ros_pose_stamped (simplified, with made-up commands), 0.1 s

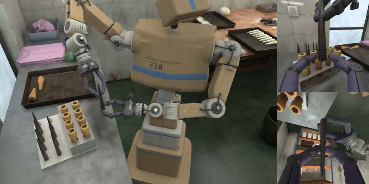R 381 -266 283, 42 53 -73, -77 64 2, 8, tips 0 -12 146, 0 12 146. L 380 -253 193, 17 -99 -1, -99 -17 3, 25, tips 0 20 146, 0 -21 146. Base. Camera 1025 70 863, -75 -19 -63, -24 97 0
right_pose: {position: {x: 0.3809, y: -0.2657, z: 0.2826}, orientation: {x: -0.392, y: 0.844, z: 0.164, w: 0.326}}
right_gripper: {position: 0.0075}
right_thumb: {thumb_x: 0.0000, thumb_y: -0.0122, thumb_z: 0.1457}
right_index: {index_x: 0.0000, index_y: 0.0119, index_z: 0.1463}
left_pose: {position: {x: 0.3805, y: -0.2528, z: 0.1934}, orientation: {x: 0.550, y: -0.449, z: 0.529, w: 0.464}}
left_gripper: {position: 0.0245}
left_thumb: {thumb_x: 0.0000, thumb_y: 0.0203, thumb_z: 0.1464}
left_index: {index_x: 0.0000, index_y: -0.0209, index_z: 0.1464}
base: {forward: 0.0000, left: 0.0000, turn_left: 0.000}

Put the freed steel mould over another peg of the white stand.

right_pose: {position: {x: 0.3808, y: -0.2657, z: 0.2827}, orientation: {x: -0.392, y: 0.844, z: 0.164, w: 0.326}}
right_gripper: {position: 0.0000}
right_thumb: {thumb_x: 0.0000, thumb_y: -0.0066, thumb_z: 0.1436}
right_index: {index_x: 0.0000, index_y: 0.0040, index_z: 0.1432}
left_gripper: {position: 0.0392}
left_thumb: {thumb_x: 0.0000, thumb_y: 0.0273, thumb_z: 0.1464}
left_index: {index_x: 0.0000, index_y: -0.0269, index_z: 0.1464}
base: {forward: 0.0001, left: 0.0000, turn_left: 0.000}
